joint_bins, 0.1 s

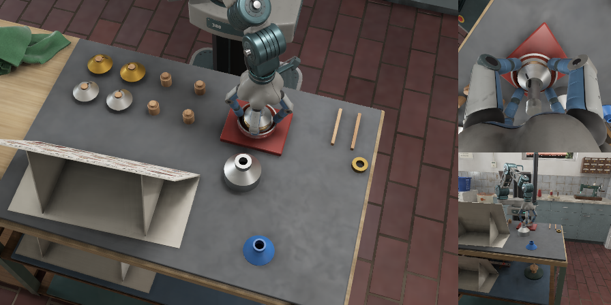R joints 64 -110 34 90 0 56 43, 435 160 79, 0 0 -100, 100 5 0, 73, tips 0 -46 157, 46 0 158, 0 46 157, -46 0 157. Torso joints 561. Base. Camera 1201 278 1238, -48 -12 -87, -25 97 0

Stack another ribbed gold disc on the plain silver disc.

128 128 128 128 128 128 128 121 128 128 128 127 128 128 128 128 128 128 128 128 128 128 128 128
